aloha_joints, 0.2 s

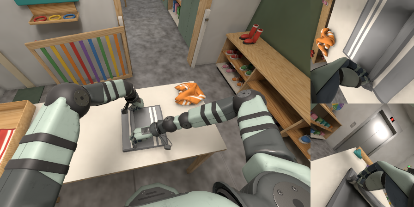R joints 78 35 54 104 -8 -10 -117, 384 28 38, 2 46 -89, 5 88 46, 0, tips 13 39 103, 18 48 106, 3 44 105, -10 40 103. L joints 101 -11 28 60 20 -25 -93, 576 13 35, 22 45 -87, -4 89 45, 0, tips 13 -32 105, 17 -43 105, 5 -41 106, -10 -38 102. Torso joints 747. Base. Head -12 54. Camera 127 -17 690, 57 -12 -81, -21 -98 0
[1.755, -0.194, 0.495, 1.053, 0.354, -0.433, -1.622, 0.00, 0.013, -0.032, 0.105, 0.017, -0.043, 0.105, 0.005, -0.041, 0.106, -0.010, -0.038, 0.102, 1.363, 0.609, 0.948, 1.814, -0.147, -0.177, -2.038, 0.00, 0.013, 0.039, 0.103, 0.018, 0.048, 0.106, 0.003, 0.044, 0.105, -0.010, 0.040, 0.103, 0.747, 0.000, 0.000, 0.000, -0.209, 0.941]

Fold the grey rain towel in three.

[1.752, -0.191, 0.491, 1.051, 0.351, -0.434, -1.625, 0.01, 0.016, -0.064, 0.089, 0.016, -0.026, 0.097, 0.004, -0.031, 0.100, -0.010, -0.038, 0.102, 1.363, 0.605, 0.949, 1.812, -0.147, -0.175, -2.035, 0.00, 0.017, 0.061, 0.090, 0.017, 0.028, 0.097, 0.004, 0.036, 0.101, -0.010, 0.040, 0.102, 0.747, 0.000, 0.000, 0.000, -0.209, 0.941]
